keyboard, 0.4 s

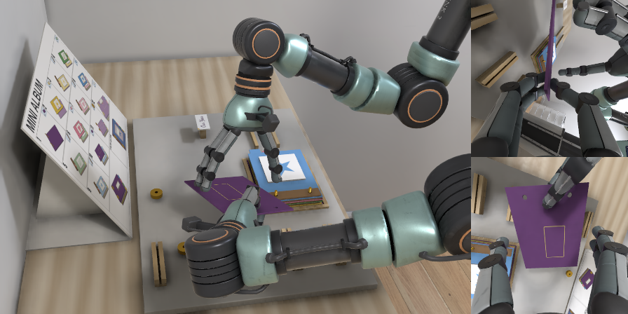R 29 601 765, -9 94 -33, -87 -23 -44, 126, tips 0 -75 146, 12 74 147, -12 74 147. L 50 617 702, 25 39 88, 11 -92 38, 0, tips 0 7 144, 12 -7 146, -12 -7 146. Base. Camera 1554, 2 59 81, 100 -3 0

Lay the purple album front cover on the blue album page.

R> a2 f25 s9
